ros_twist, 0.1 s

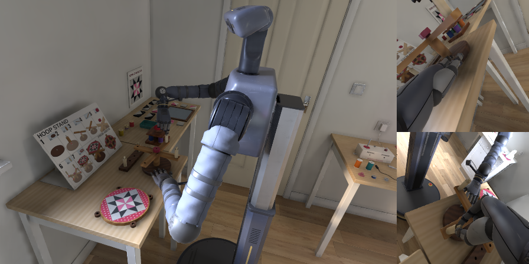R 436 -237 1015, 0 1 -100, -50 87 0, 0, tips 15 36 124, 16 55 125, 7 45 63, -10 43 56, -22 42 51. L 355 -10 824, 18 -26 -95, -54 78 -31, 30, tips 56 -104 74, 27 -143 97, 4 -154 101, -18 -145 97, -40 -124 84. Base. Camera 23 831 1650, 19 -86 -48, -96 -26 8

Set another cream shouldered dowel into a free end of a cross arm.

right_twist: {linear: {x: 0.004, y: 0.005, z: 0.006}, angular: {x: 0.00, y: 0.00, z: 0.00}}
right_gripper: {position: 0.000}
right_thumb: {thumb_x: -0.001, thumb_y: -0.088, thumb_z: 0.024}
right_index: {index_x: -0.011, index_y: 0.059, index_z: 0.012}
right_middle: {middle_x: 0.000, middle_y: 0.000, middle_z: 0.000}
right_ring: {ring_x: 0.000, ring_y: 0.000, ring_z: 0.000}
right_little: {little_x: 0.000, little_y: 0.000, little_z: 0.000}
left_twist: {linear: {x: 0.000, y: 0.000, z: 0.000}, angular: {x: 0.00, y: 0.00, z: 0.00}}
left_gripper: {position: 0.015}
left_thumb: {thumb_x: 0.000, thumb_y: 0.000, thumb_z: 0.000}
left_index: {index_x: 0.000, index_y: 0.000, index_z: 0.000}
left_middle: {middle_x: 0.000, middle_y: 0.000, middle_z: 0.000}
left_ring: {ring_x: 0.000, ring_y: 0.000, ring_z: 0.000}
left_little: {little_x: 0.000, little_y: 0.000, little_z: 0.000}
cmd_vel: {linear: {x: 0.000, y: 0.000}, angular: {z: 0.00}}
